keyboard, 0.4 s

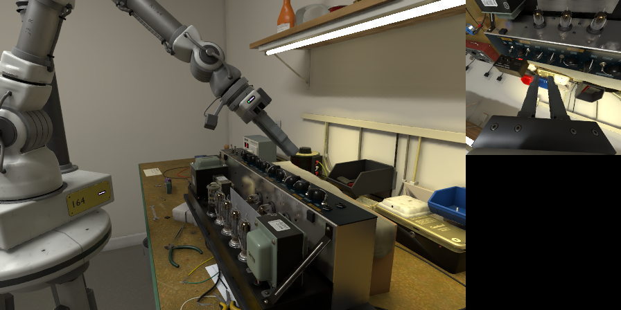R 114 125 568, 68 73 -10, -15 27 95, 17. Camera 404, -1 23 97, 100 3 0

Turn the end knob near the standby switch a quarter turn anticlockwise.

> a20 r4 w51 k8 q9 l4
